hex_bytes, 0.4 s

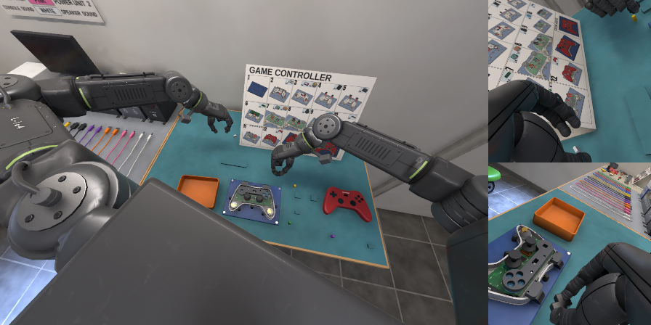R 112 481 254, -8 96 -28, -99 -3 16, 4, tips 13 27 105, 13 49 106, 6 38 54, -8 35 48, -18 35 44. L -84 444 407, 0 100 0, -98 0 -19, 25, tips 12 -20 105, 20 -58 105, 5 -58 105, -8 -34 55, -18 -33 50. Base. Head 29 59. Camera 566, 0 86 52, 100 0 0

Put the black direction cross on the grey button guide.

955B8D8A798983B2C3FFF800800800800800800800800800800800800800800800800800800800800800AF6800800800800800800800800800800800800800800800800800800800800
